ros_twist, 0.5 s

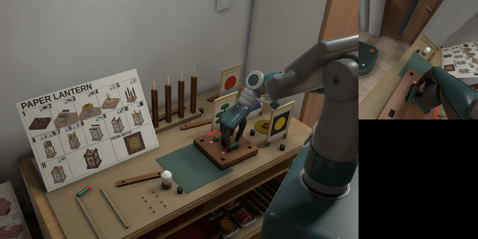R 397 -462 79, 0 0 -100, 43 90 0, 13, tips 15 27 125, 16 66 126, 6 43 74, -10 40 66, -21 39 59. Base. Camera 28 486 881, 43 -69 -58, -85 -53 0

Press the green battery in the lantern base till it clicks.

twist: {linear: {x: -0.001, y: 0.000, z: -0.018}, angular: {x: 0.00, y: 0.00, z: 0.00}}
gripper: {position: 0.012}
thumb: {thumb_x: 0.000, thumb_y: 0.002, thumb_z: 0.000}
index: {index_x: 0.000, index_y: 0.000, index_z: 0.000}
middle: {middle_x: 0.000, middle_y: 0.000, middle_z: 0.000}
ring: {ring_x: 0.000, ring_y: 0.000, ring_z: 0.000}
little: {little_x: 0.000, little_y: 0.000, little_z: 0.000}
cmd_vel: {linear: {x: 0.000, y: 0.000}, angular: {z: 0.000}}
